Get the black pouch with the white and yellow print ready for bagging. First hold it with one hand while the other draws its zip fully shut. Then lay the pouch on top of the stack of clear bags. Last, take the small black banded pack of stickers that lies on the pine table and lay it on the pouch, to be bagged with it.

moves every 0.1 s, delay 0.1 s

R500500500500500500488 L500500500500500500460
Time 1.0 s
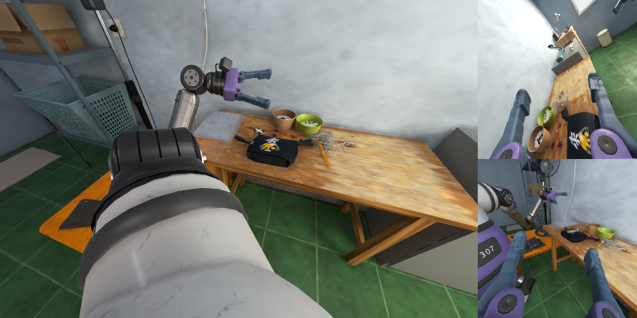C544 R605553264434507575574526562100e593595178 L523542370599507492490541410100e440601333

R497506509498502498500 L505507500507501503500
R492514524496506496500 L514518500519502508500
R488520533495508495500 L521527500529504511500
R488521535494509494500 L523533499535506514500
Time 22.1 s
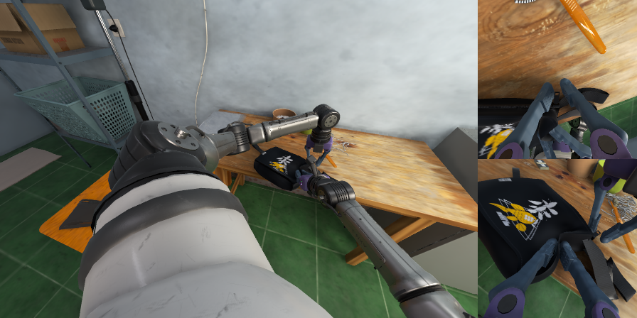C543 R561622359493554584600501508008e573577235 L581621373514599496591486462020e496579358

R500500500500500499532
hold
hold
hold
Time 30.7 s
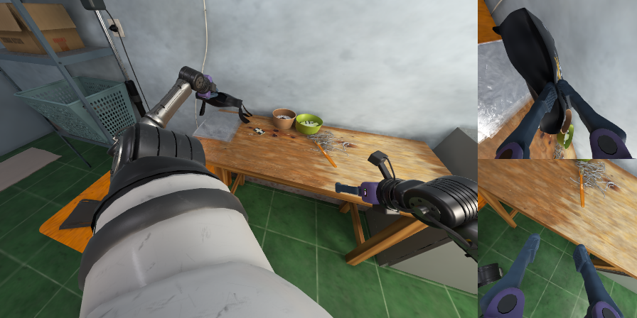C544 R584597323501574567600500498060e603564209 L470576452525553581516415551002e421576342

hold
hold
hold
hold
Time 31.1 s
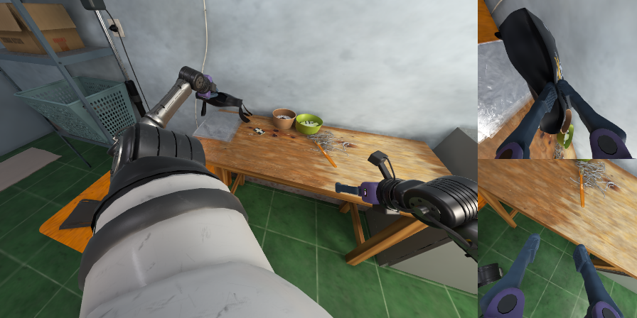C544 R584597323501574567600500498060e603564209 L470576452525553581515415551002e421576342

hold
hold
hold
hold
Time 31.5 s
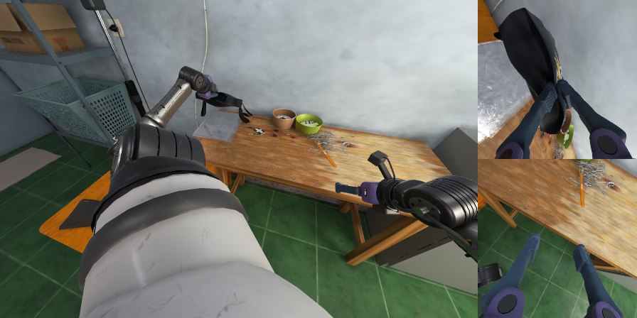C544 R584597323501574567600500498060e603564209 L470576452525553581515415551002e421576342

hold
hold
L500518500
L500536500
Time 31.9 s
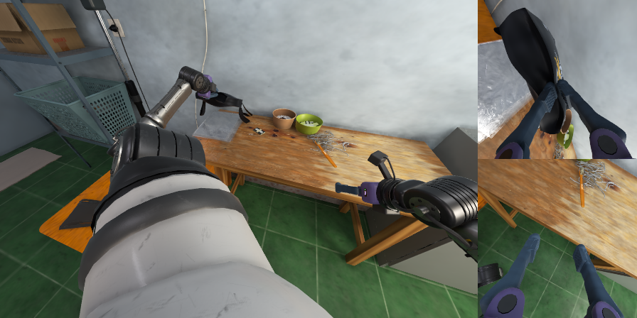C544 R584597323501574567600500498060e603564209 L470576452525553581516415551002e421576342

L500542499
L500540498
L498536496499500500500
L497532493497500501500
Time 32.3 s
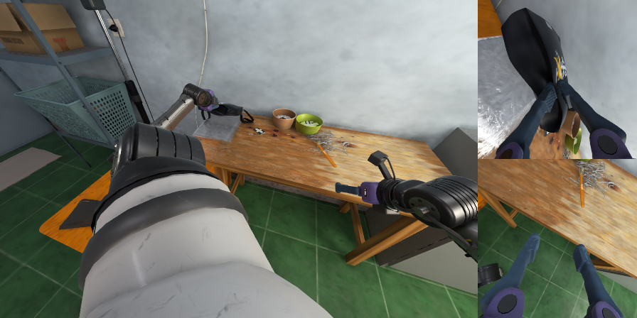C544 R584597323501574567600500498060e603564209 L471591452525553581515415551002e421581337

L497527491496500502500
L497524489496500501500
L497523489495500501500
L497522490493500502500
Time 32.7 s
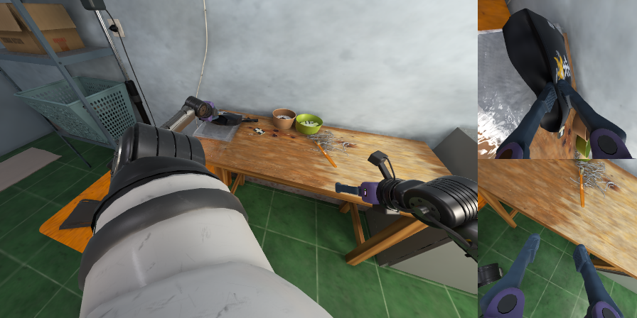C544 R584597323501574567600500498060e603564209 L469605448524558578517418555002e421585333

L497521492491500503500
L498518493490500503500
L499511496493500502500
hold
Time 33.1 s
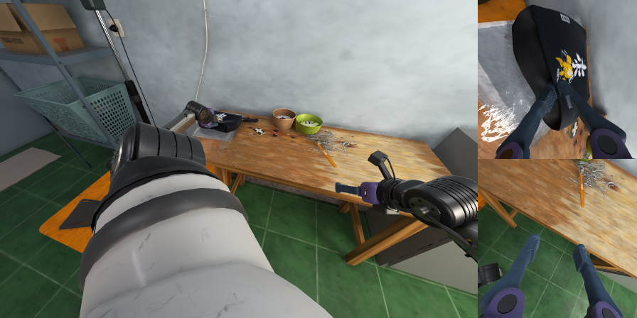C544 R584597323501574567600500498060e603564209 L468615444522568570520426565002e420583334

hold
hold
hold
L500500500500500500540
L500500500500500500540
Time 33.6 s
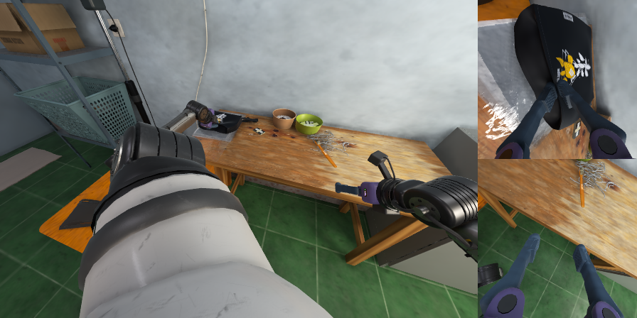C544 R584597323501574567600500498060e603564209 L468616444522569569520428566002e420583334

L500500500500500500540
L500500500500500500540
L500500500500500500520
hold
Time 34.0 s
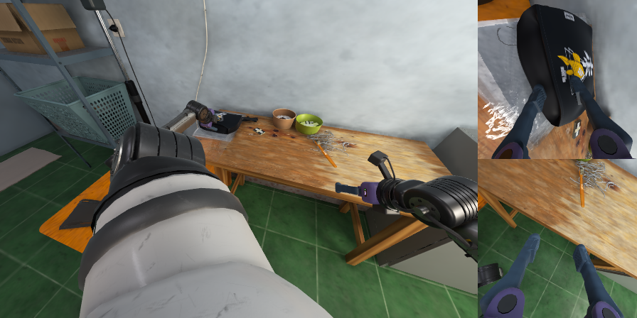C544 R584597323501574567600500498060e603564209 L468615444522569569520428566050e420583334

hold
Le507510498
Le515522495
Le520526495
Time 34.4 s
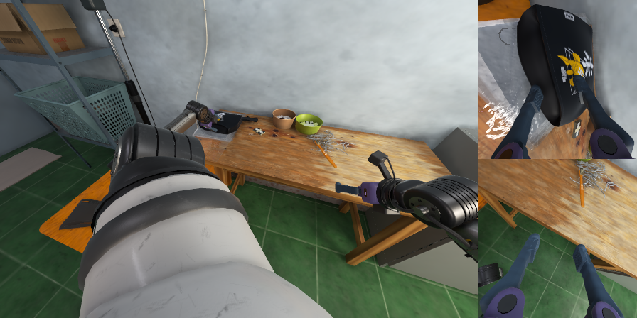C543 R584597323501574567600500498060e603564209 L468615444522569569520428566054e421585334

Le523525495
Le525523496
Le526521497
Le528520497
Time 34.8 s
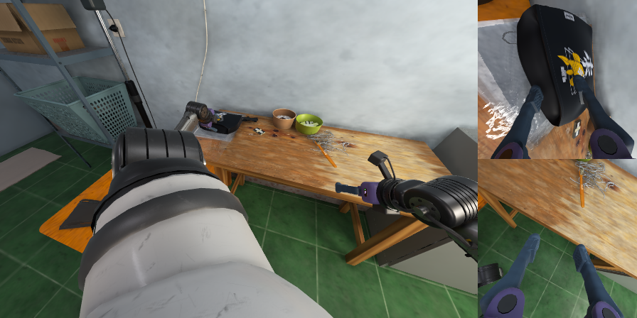C543 R584597323501574567600500498060e603564209 L468615444522569569520428566054e431596332

Le528518498
L497495492e516513494
L495489482
L499484478500500502500
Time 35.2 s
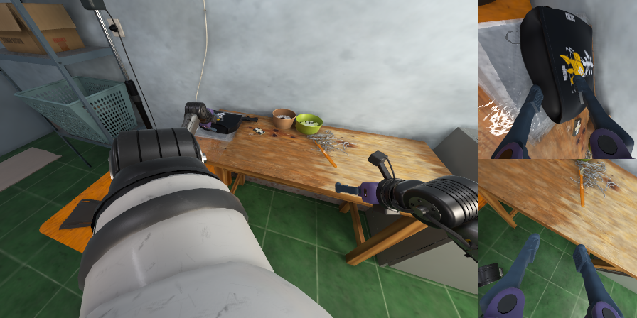C544 R584598323501574567600500498060e602564209 L467614441522569569520428566054e441603330

L506482479498501504500
L518479482496503510500
L530476485494505516500
L539480489493506519500
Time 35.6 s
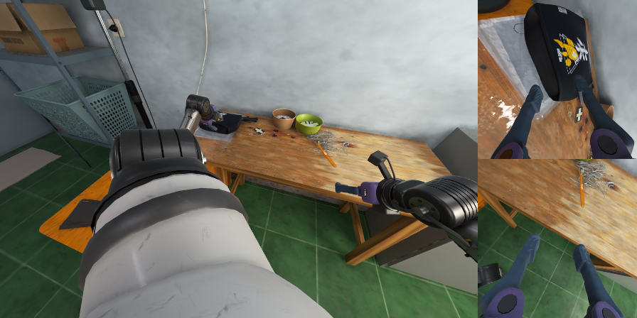C544 R584597323501574567600500498060e603564209 L472605432516574565530434568054e438603329

L544487494493506519500
L547497499493506518500e518472541
L549505504493505518500e527472540
L549510506493505518500e534473537
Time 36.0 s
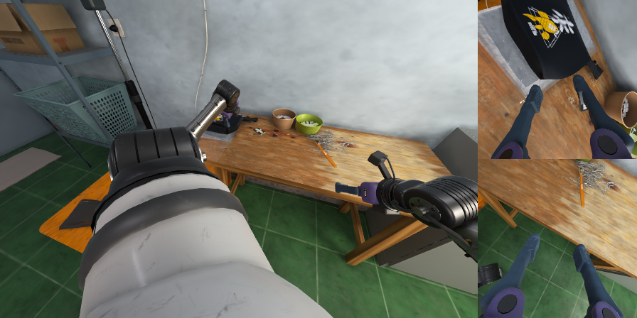C543 R584597323501574567600500498060e603564209 L492601431498583556553453571054e442591345

L547512507493506517500e542477532
L547512507493506517500e552484524
L548512508493506517500e562490516
L551512507493506517500e568488511
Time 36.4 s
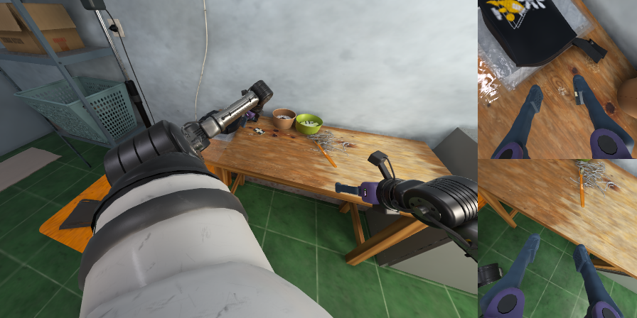C544 R584597323501574567600500498060e603564209 L513606434477585548568479570054e461581359

L552512507494507517500
L540507506496506512500
L520503502498503505500
hold
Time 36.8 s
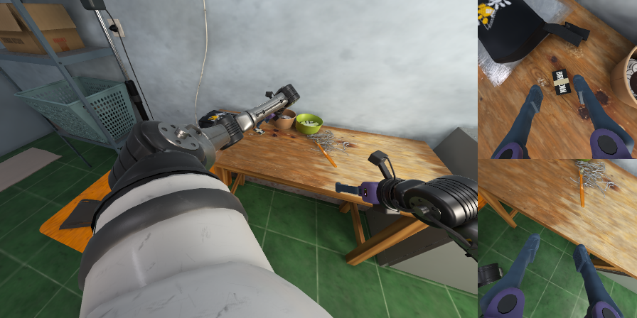C544 R584597323501574567600500498060e602564209 L530610437462582543575500566054e489575362

L502501499
L502501499500501499505
L498509503
L493521509
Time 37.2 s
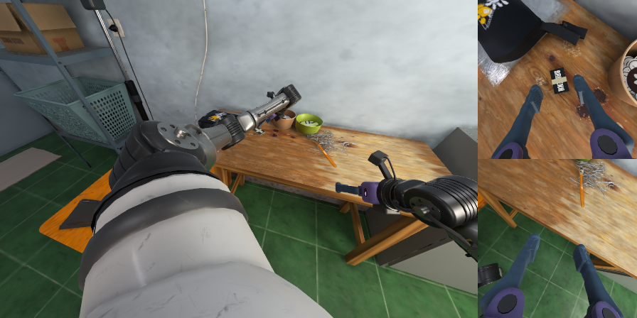C543 R584597323501574567600500498060e603564209 L531610437463582544576500565054e490575362

L493526510
L496522507
L498517503
L499515501
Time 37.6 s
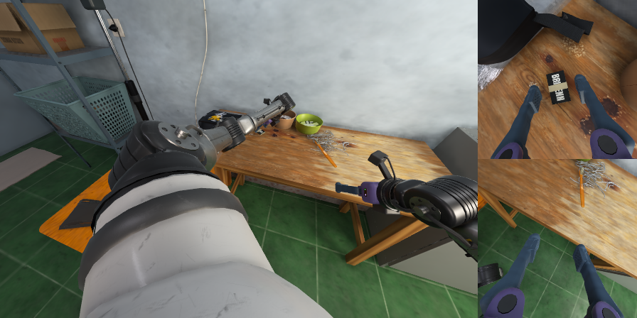C544 R584597323501574567600500498060e603564209 L528620440463582543576500565059e491576361

L500510500
L500504500
hold
hold
L500501500500500500470
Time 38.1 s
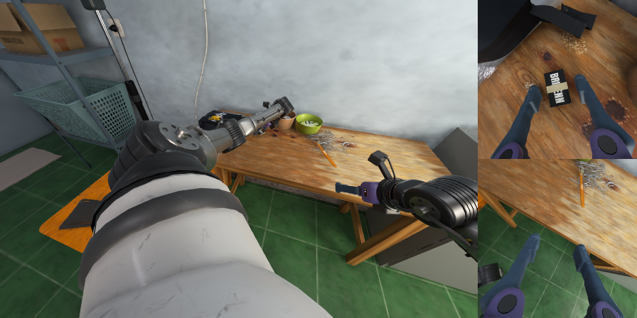C543 R584597323501574567600500498060e603564209 L528623441463582543576500565060e491577360

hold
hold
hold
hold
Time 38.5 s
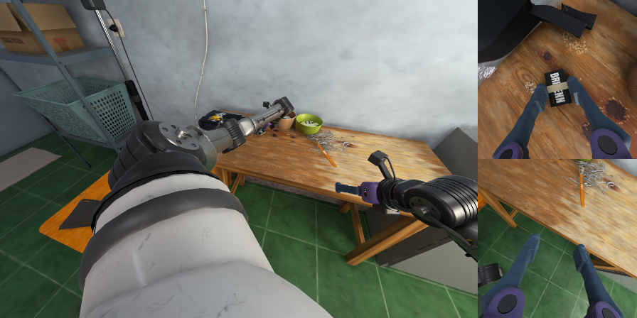C543 R584597323501574567600500498060e603564209 L528624440463582543576500565035e491577360

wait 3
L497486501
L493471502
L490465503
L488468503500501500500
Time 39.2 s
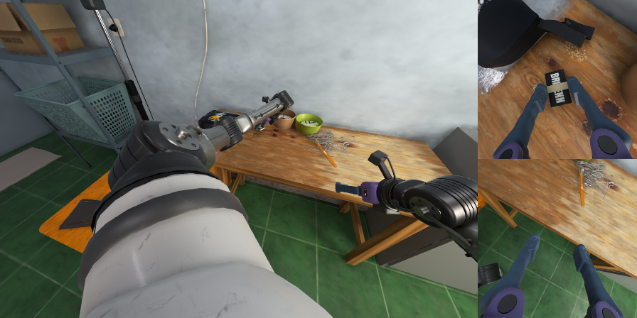C544 R584597323501574567600500498060e603564209 L526615441463582544576500565036e489576362

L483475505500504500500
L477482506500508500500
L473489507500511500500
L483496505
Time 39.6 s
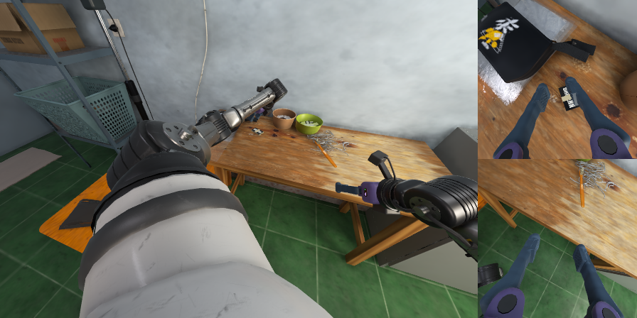C544 R584597323501574567600500498060e603564209 L517605443467582547581499558029e479573364

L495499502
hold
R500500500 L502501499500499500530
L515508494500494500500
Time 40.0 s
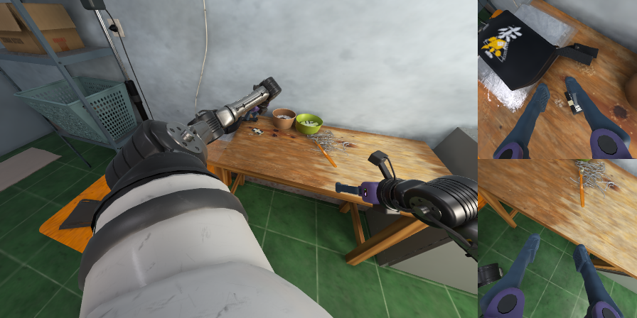C544 R584597323501574567600500498060e603564209 L515605444469582548583499555029e473573365

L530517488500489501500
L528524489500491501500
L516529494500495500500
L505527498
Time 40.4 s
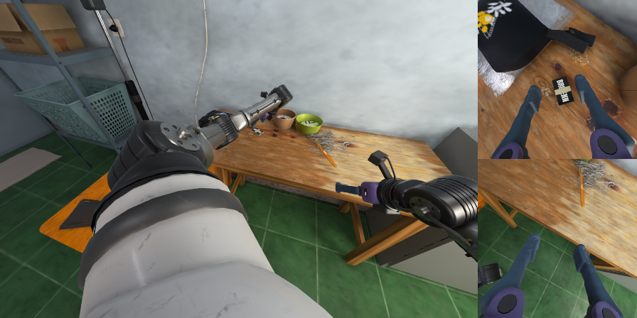C544 R584597323501574567600500498060e602564209 L524613440463582544576500565059e485575363

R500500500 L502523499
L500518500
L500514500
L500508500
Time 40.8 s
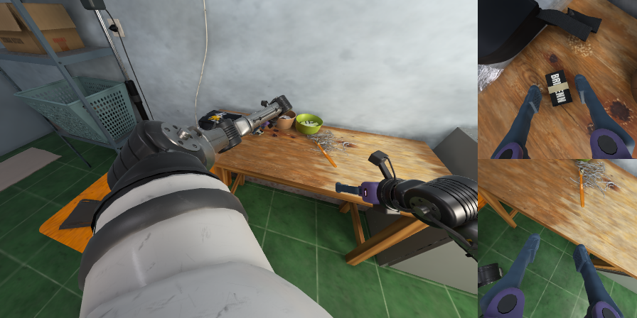C544 R584597323501574567600500498060e603564209 L525622440462582543575500566059e488578361

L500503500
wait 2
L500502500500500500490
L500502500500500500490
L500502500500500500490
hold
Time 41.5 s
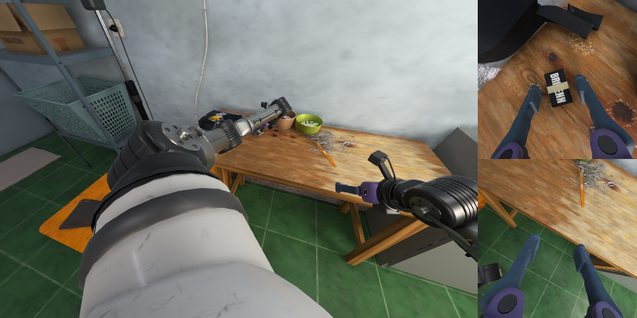C543 R584597323501574567600500498060e603564209 L525623440462582543575500566059e488578361

L500502500500501500479
hold
hold
hold
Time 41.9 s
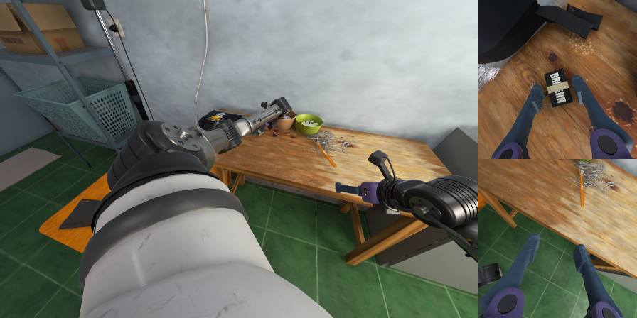C543 R584597323501574567600500498060e603564209 L525623440462582544576500565048e488578361

hold
hold
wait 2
L497486501
L493471502
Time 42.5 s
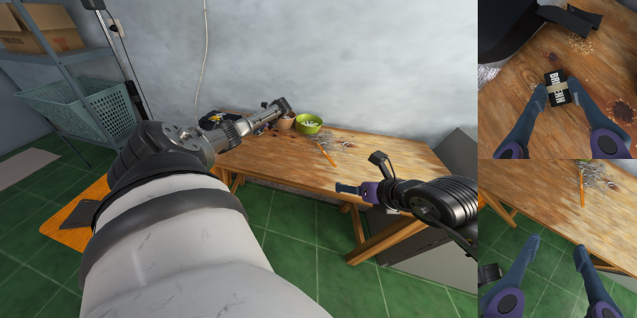C543 R584597323501574567600500498060e603564209 L525623440462582544576500565035e488578361

L490465503
L488469503
L483475505500504500500
L478481507500508500500
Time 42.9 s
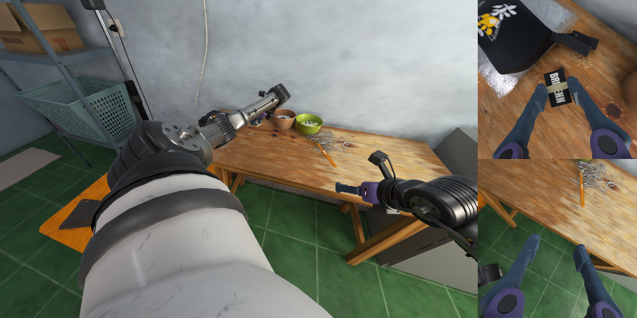C544 R584597323501574567600500498060e603564209 L521609441463582544577500564035e483575363

L471488509500512500500
L467494510500515500500
L465497511500516500500
L464497511500516500500
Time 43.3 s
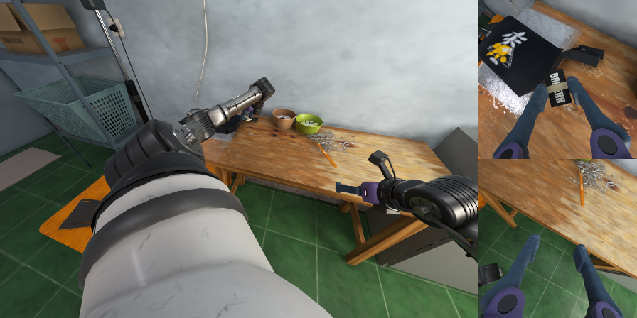C544 R584597323501574567600500498060e603564209 L507604445473582551588500548035e465572365

L465497510500516500500
L468497509500515500500e460481494
L469498509500515500500e468496489
L467499509500515501500e473506486
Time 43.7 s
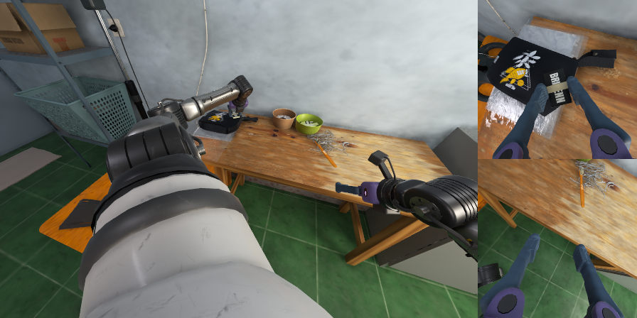C543 R584597323501574567600500498060e603564209 L493603449486581556597499525035e445563363

L464498510501515501500e475510484
L464497511501515501500e478508485
L472497508501511500500e485505490
L487498503
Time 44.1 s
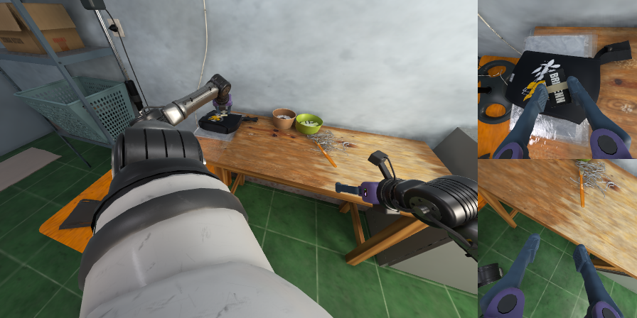C544 R584597323501574567600500498060e603564209 L478602453499581559600500502035e434566356

L497500501500501501500
hold
hold
L500504500
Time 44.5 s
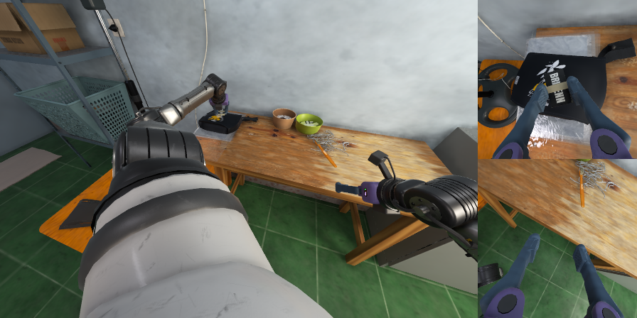C544 R584597323501574567600500498060e603564209 L476602454500581559600500500035e432567355

L501510501
L500514502
L500515503
L500515503
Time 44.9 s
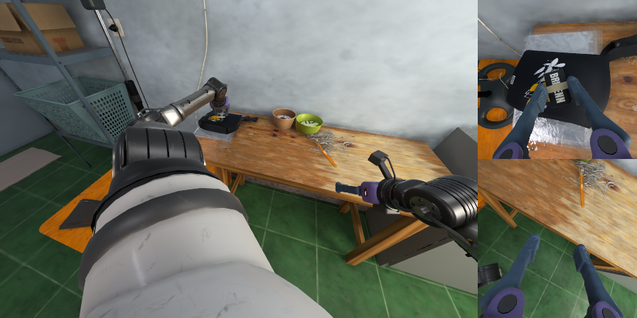C544 R584597323501574567600500498060e603564209 L476606455500581559600500500035e432567355

L501515502
L500511501
hold
hold
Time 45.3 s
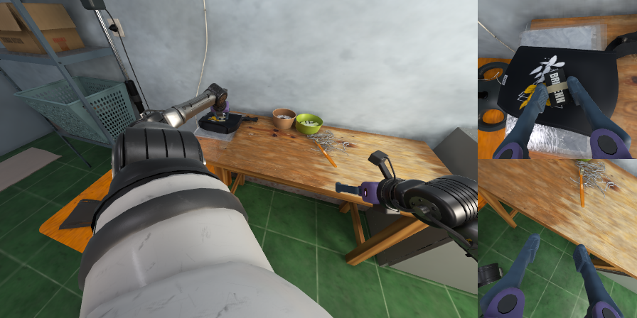C544 R584597323501574567600500498060e603564209 L476612455500581559600500500035e433568355

L501500500500500500523
hold
hold
hold
hold
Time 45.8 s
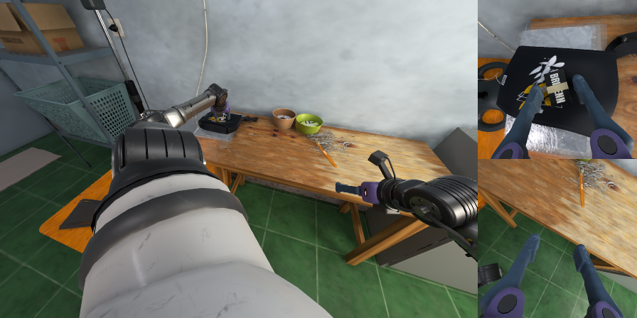C544 R584597323501574567600500498060e603564209 L476612455500581559600500500058e433568355

L500493497
L500482492
L500476486500501500500
L501474480500502500500
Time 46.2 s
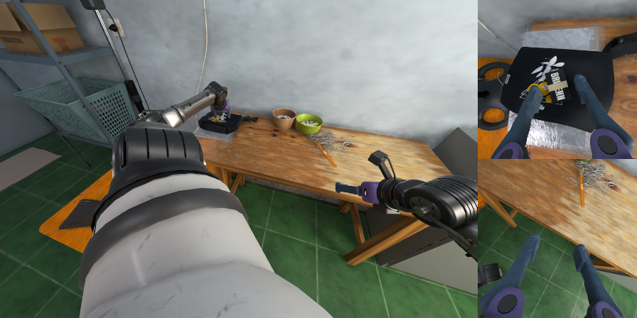C544 R584597323501574567600500498060e603564209 L476608454500581559600500500058e432568354

L503475473500503500500
L504476466500504500500
L505477462500505500500
L505477461499506500500
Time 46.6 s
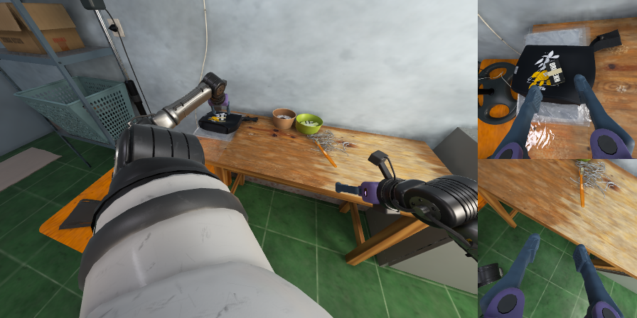C544 R584597323501574567600500498060e603564209 L477596442503581559600500495058e427572349

L506477461499506500500
L506477461499505500500
L504483471499504500500
L502493488
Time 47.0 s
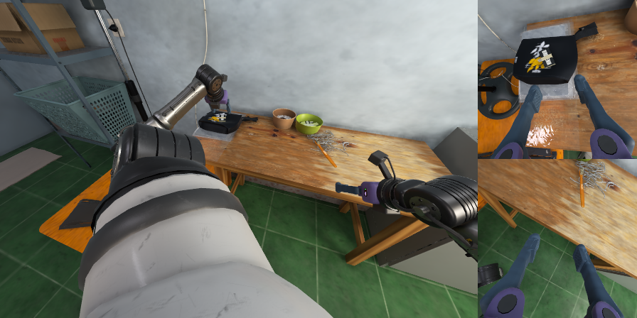C544 R584597323501574567600500498060e603564209 L480586425508581559599500486058e422576343

L501500498
hold
hold
hold
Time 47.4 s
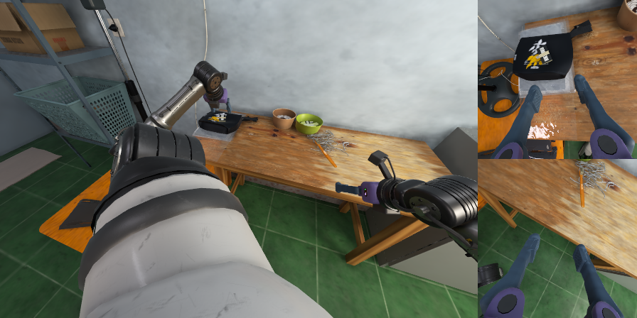C544 R584597323501574567600500498060e603564209 L480584422509581558599500485058e422576342

hold
hold
hold
hold
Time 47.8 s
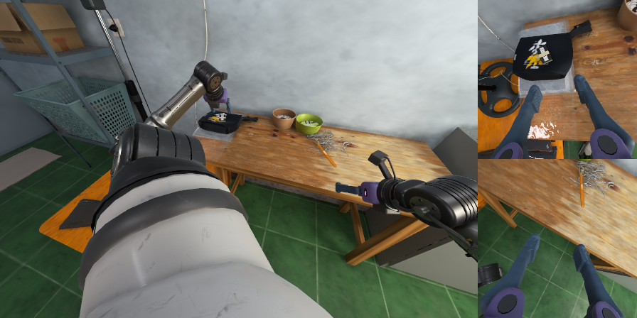C544 R584597323501574567600500498060e603564209 L480584422509581558599500485058e422576342

hold
hold
hold
hold
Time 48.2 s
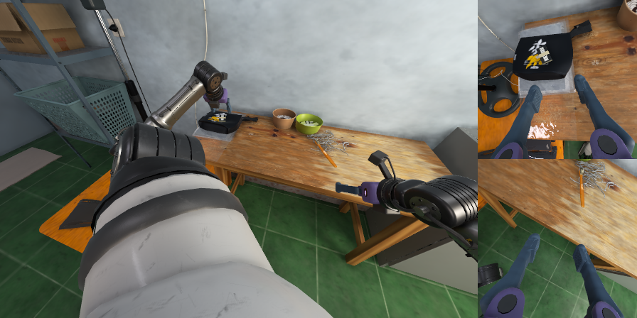C544 R584597323501574567600500498060e603564209 L480584422509581558599500485058e422576342

hold
